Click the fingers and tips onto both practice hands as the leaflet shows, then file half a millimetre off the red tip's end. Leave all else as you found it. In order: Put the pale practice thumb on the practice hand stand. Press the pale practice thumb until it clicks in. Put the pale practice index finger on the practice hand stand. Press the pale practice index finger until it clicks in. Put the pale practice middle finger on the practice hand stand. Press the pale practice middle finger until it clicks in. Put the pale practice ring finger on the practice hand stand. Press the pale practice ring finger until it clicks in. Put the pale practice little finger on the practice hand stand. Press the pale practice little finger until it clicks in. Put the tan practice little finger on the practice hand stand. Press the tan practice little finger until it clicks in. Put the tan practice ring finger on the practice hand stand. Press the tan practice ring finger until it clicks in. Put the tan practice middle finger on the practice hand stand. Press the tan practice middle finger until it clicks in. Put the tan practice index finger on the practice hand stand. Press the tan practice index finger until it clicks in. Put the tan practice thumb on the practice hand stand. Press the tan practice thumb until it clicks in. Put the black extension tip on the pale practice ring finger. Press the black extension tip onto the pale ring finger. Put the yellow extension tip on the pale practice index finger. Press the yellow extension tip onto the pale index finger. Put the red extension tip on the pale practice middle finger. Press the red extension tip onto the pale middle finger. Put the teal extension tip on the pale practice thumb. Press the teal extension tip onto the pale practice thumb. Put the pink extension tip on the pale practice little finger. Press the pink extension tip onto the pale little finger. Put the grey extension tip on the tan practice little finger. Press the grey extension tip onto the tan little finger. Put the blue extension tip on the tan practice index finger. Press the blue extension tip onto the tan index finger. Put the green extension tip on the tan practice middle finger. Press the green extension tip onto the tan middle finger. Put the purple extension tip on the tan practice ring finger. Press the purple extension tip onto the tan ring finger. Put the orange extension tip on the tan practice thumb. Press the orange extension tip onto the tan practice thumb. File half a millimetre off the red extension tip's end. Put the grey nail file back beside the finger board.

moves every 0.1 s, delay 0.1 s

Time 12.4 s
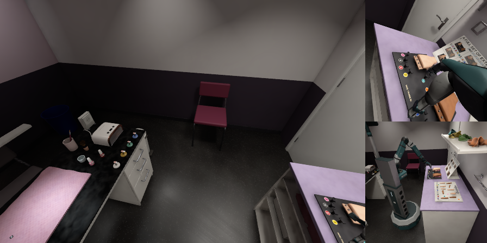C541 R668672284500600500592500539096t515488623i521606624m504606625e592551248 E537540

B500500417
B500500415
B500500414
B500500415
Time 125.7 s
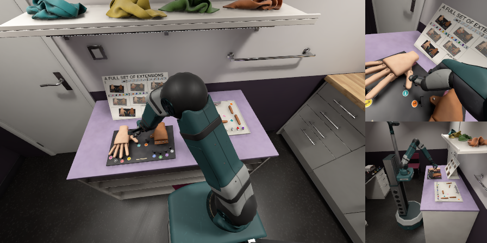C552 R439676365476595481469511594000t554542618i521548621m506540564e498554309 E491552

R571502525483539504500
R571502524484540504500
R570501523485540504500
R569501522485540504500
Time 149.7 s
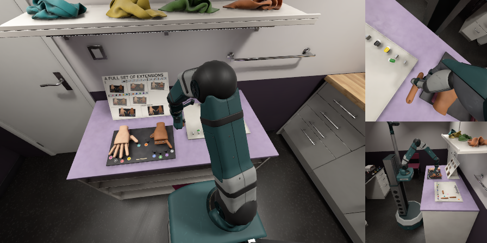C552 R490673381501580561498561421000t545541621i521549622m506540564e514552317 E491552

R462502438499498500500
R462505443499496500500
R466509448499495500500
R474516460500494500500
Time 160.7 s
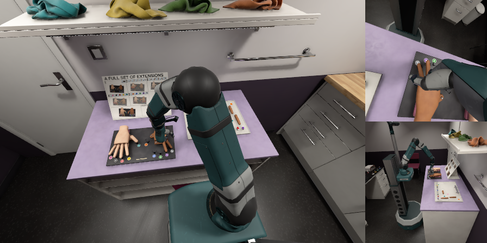C552 R475675364526580554466560428000t556544616i521548621m506540564e504551311 E491552

R534500522500552500500
R536500521500553500500
R537500521501553500500
R539500519501553500500
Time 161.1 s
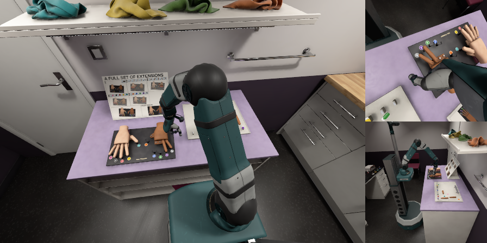C552 R491675373557580520425560473000t556543616i521548621m506540564e510554318 E491552

R541500517500554500500
R543500515500554500500
R543500514500554500500
R542500511500554500500
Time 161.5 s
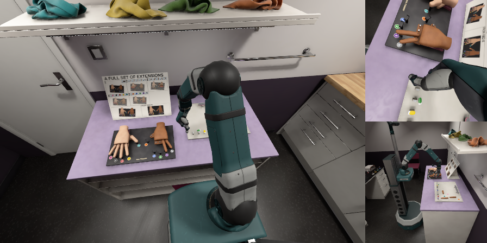C552 R509675378554580473429560535000t556543616i521548621m506540564e520555324 E491552

R542500508501553500500
R541499506501553500500
R540499504500553500500
R537500502500552500500
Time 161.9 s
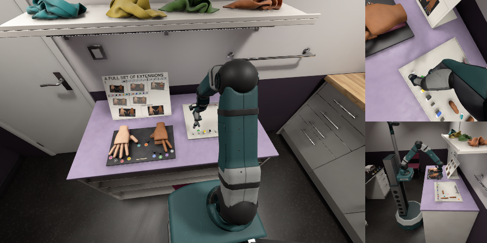C552 R525675381518580442477560576000t556543616i521548621m506540564e531555326 E491552

R536501501500551500500
R534500501501550500500
R532500501501549500500
R529500501500549500500
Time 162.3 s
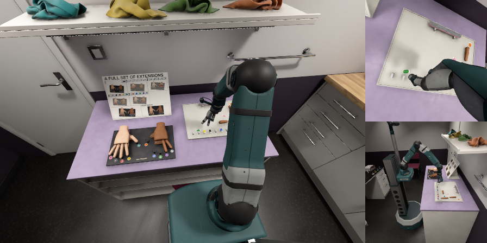C552 R541675382468580449543560567000t556543616i521548621m506540564e542554324 E491552

R527500502500548500500
R526500503500547500500
R524500503500543500500
R514500502500526500500
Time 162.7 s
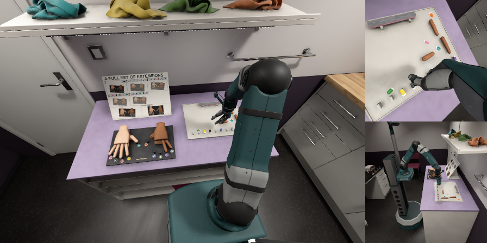C552 R551675384444580478574560529000t556542616i521548621m506540564e547554323 E491552

R504500501500509500500
hold
hold
R510500502500518500500
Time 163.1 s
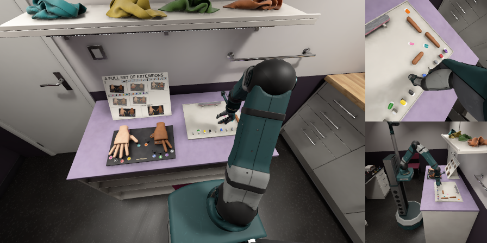C552 R554675385440580492579560510000t556542616i521548621m506540564e548553322 E491552

R519500505500537500500
R523500508500544500500
R522500509500543500500
R521500510500543500500
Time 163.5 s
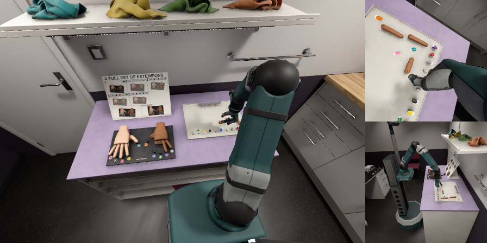C552 R561675388442580518576560476000t556542616i521548621m506540564e550554322 E491552

R521500512500543500500
R522500514500543500500
R523500516500542500500
R523502516500539500500
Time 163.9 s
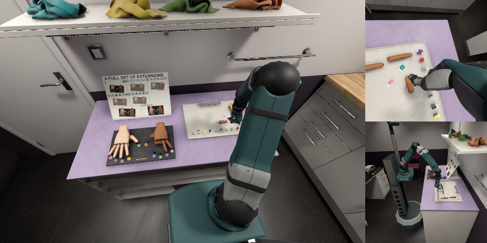C552 R572675396469580551541560432000t556542616i521548621m506540564e553557325 E491552

R522504515500535500500
R520509513500528500500
R519515511501520500500
R517518509501514500500
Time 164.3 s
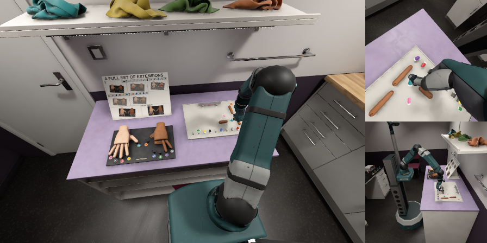C552 R582677401493580559509560420000t556542616i521548621m506540564e556562329 E491552

R514518508500510500500
R510515506500506500500
R507510503501503500500
R504504501
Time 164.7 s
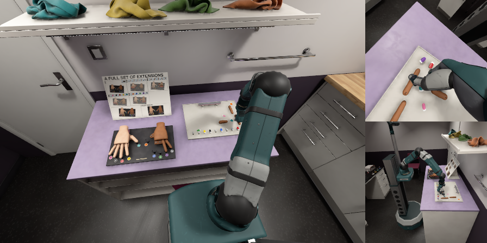C552 R588685405503580560496560420000t556542616i521548621m506540564e560569334 E491552

R501501500500501500500
hold
hold
hold
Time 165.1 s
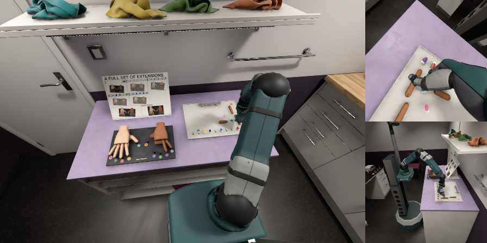C552 R589686405504580560494560420000t556542616i521548621m506540564e560570334 E491552

hold
hold
R500505500500499500500
R501510500
R501515500
